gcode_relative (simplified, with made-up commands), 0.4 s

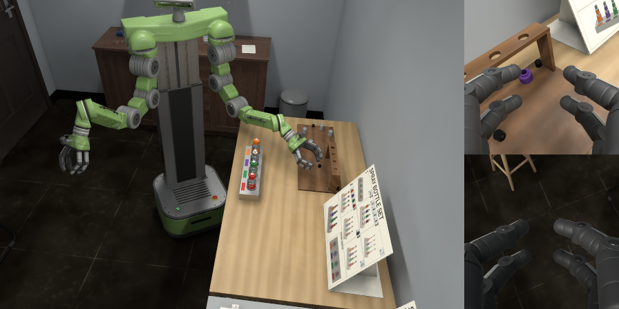R 487 -613 200, 36 -45 -82, -78 -63 1, 25, tips 18 -20 147, 18 20 147, -18 21 147, -18 -21 146. L 715 410 102, 84 37 -41, 31 -93 -21, 42, tips 18 29 147, 18 -29 147, -18 -29 147, -18 29 147. Base. Camera 1776 -465 1254, -70 30 -65, 38 92 2

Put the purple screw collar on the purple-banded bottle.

T1 G91 G1 X0.1 Y0.3 Z0.2 A0.0 B0.0 C0.0 S24.9
T2 G91 G1 X-6.5 Y38.3 Z-32.5 A-7.5 B-9.5 C5.5 S42.4
